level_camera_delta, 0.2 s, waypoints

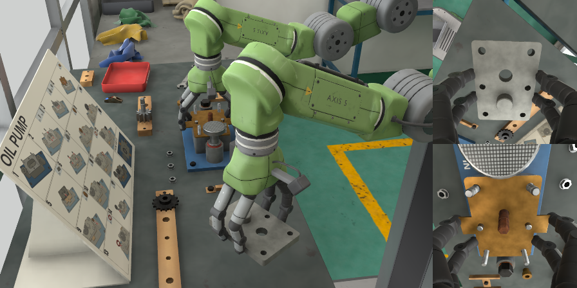R -27 545 960, -1 99 11, -99 0 -13, 114, tips 18 -66 146, 18 64 146, -18 47 147, -18 -48 147. L 51 498 537, 0 100 0, -74 0 -67, 78, tips 19 47 147, 18 -46 147, -18 -46 147, -18 47 147. Base. Camera 606, -1 54 84, 100 2 0

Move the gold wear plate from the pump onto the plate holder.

R500501502500500500485t500521502i500468502m500475498r500524498 L500499500500500500485t500476497i500538493m500542491r500456490 B500500500
